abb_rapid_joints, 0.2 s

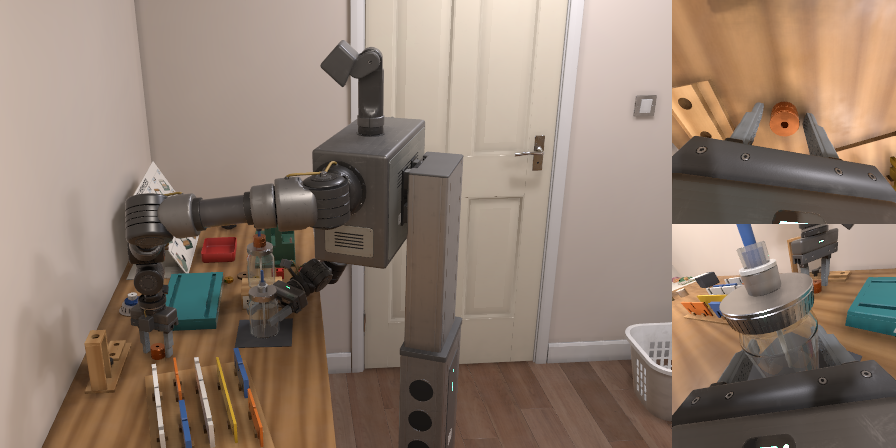R joints 36 28 -111 112 34 -17 -150, 336 59 57, 41 88 -24, 91 -42 0, 79. L joints 87 24 -126 84 -52 1 61, 544 248 17, 0 0 -100, -100 0 0, 56. Torso joints 847. Base. Camera -464 1656 1016, 32 -87 -37, -94 -34 -1
T_ROB_R: MoveAbsJ [36.2,27.9,-111.2,111.7,33.7,-16.8,-149.7], vmax, fine, tool0;
T_ROB_R: g_MoveTo 79.1;
T_ROB_L: MoveAbsJ [86.8,24.3,-126.1,83.9,-52.3,0.7,60.6], vmax, fine, tool0;
T_ROB_L: g_MoveTo 56.4;
Set_torso [846.6];
Set_base [0.0,0.0,0.0];

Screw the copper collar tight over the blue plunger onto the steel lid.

T_ROB_R: g_MoveTo 71.0;
T_ROB_L: MoveAbsJ [86.7,24.2,-126.1,83.7,-52.3,0.8,60.6], vmax, fine, tool0;
T_ROB_L: g_MoveTo 27.4;
